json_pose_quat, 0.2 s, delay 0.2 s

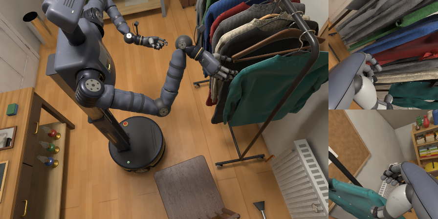R 674 -218 1408, 88 -2 -47, 0 -100 4, 62, tips 15 8 124, 21 85 126, 4 85 126, -12 86 122, -27 88 109. L 418 216 1164, 62 -79 -4, -70 -57 43, 37, tips 15 -11 113, 15 -83 115, 6 -44 74, -10 -40 66, -21 -39 59. Camera 388 -767 2151, -3 48 -88, 98 -16 -12
{"right": {"position": [0.674, -0.218, 1.408], "rotation": [0.017, 0.857, 0.011, 0.515], "gripper": 0.062, "thumb": [0.015, 0.008, 0.124], "index": [0.021, 0.085, 0.126], "middle": [0.004, 0.085, 0.126], "ring": [-0.012, 0.086, 0.122], "little": [-0.027, 0.088, 0.109]}, "left": {"position": [0.418, 0.216, 1.164], "rotation": [0.433, 0.700, -0.167, 0.543], "gripper": 0.037, "thumb": [0.015, -0.011, 0.113], "index": [0.015, -0.083, 0.115], "middle": [0.006, -0.044, 0.074], "ring": [-0.010, -0.040, 0.066], "little": [-0.021, -0.039, 0.059]}}

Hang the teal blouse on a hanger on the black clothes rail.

{"right": {"position": [0.604, -0.224, 1.382], "rotation": [0.006, 0.857, 0.002, 0.515], "middle": [0.004, 0.086, 0.126], "little": [-0.027, 0.087, 0.109]}, "left": {"position": [0.418, 0.216, 1.165], "gripper": 0.038}}
